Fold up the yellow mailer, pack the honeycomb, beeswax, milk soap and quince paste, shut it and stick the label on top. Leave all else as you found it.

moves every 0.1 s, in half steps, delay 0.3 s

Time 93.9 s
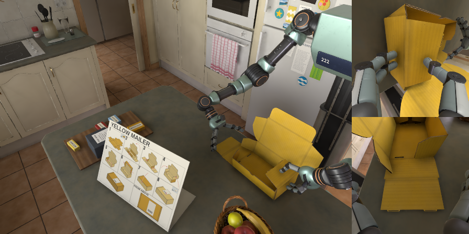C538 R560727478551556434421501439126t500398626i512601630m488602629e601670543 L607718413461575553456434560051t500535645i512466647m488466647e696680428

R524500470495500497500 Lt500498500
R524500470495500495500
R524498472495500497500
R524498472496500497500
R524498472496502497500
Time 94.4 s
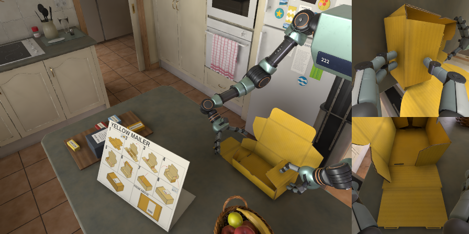C538 R565727471552552432421500439126t500398626i512601630m488602629e604672540 L607718413461575553456434560051t500535645i512466647m488466647e696680428

R522498474
R524498474498500500500
R521498476498500500500
R521498476498500498500 Lt500497500
R513498484
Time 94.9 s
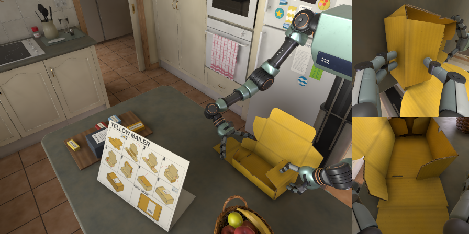C538 R571727462553548430420500440126t500398626i512601630m488602629e608674537 L607718413461575553456434560052t500535646i512466647m488466647e696680428

hold
hold
Rt500501500
Ri500495503m500495503
R504498499i500487509m500487508
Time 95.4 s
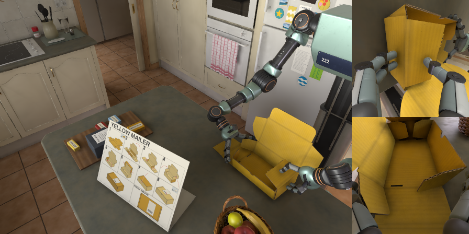C538 R574727459554547430420501440126t500398626i512601630m488602629e610674535 L607718413461575553456434560051t500534646i512466647m488466647e696680428

R505496497i500487509m500488508
R505496497i500489507m500488507
R505496497t500499500i500504497m500491507
R507496495t500500501i500501499m500490507
R507494495t500507506i500488506m500495502
R507496497t500505504i500489506m500499499
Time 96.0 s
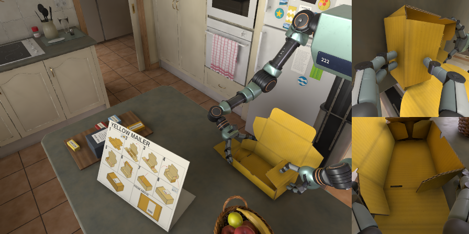C538 R574727459553547430420501440126t500399626i512590637m488587638e610675535 L607718413461575553456434560051t500534646i512466647m488466647e696680427

R507496497498500502500t500506504i500490506m500497500 Lt500499500
R507496497t500503502
R507496497500500500500
Lt500500499
Lt500501500
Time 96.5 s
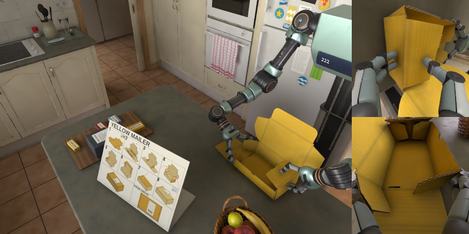C538 R575726458553547429420500440126t500404630i512586639m488581641e611675536 L607718413461575554456434560050t500533646i512466647m488466647e696680427

hold
Lm500501500
hold
hold
Lt500501500
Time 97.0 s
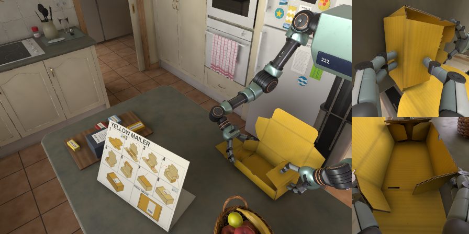C538 R575726457553547429419501441126t500405631i512585640m488581641e612676536 L608718413461575553456434560051t500534645i512466647m488466647e696680427

hold
hold
hold
hold
Lt500501501
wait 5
